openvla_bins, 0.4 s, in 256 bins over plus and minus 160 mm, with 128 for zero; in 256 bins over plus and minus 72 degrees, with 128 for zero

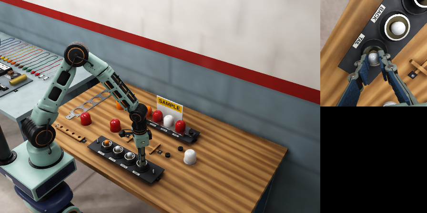R -88 255 1530, 2 81 59, -28 -56 78, 23. Base. Camera 1190, -1 -81 -59

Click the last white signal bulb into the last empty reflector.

128 124 125 129 128 128 66 128 128 128
